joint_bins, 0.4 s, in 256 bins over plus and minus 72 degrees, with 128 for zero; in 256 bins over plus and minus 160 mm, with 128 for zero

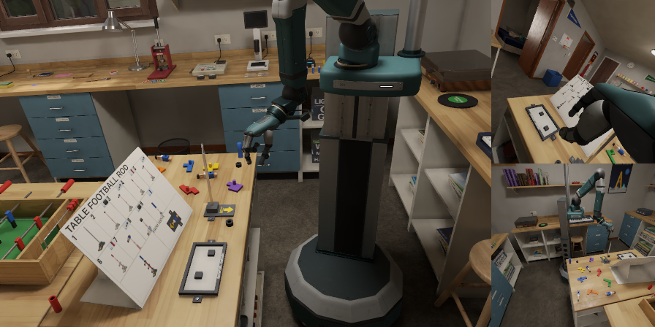R joints 34 42 141 -61 16, 453 -232 1067, 40 -6 -91, 64 -69 33, 14, tips 15 25 124, 16 65 125, 6 44 74. Torso joints 863. Base. Camera 1312 106 1608, -79 -34 -51, -34 93 -9

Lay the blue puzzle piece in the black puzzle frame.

153 124 126 140 136 28 127 125 130 127 135 130 128 128 129 128 128 128 128
